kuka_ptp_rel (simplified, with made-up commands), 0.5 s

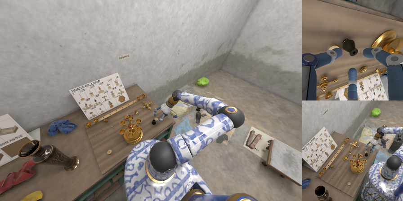R joints 108 75 72 115 -49 61 -86, 330 -217 104, 15 50 -85, 25 82 52, 46, tips 0 -31 146, 27 16 146, -27 16 146. Torso joints 584. Base. Camera 3 103 826, 53 -40 -75, -60 -80 0

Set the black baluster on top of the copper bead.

PTP_REL {A1 -1.32, A2 1.84, A3 -0.87, A4 -1.53, A5 -1.55, A6 -0.15, A7 0.27}
GRIP(46.0)
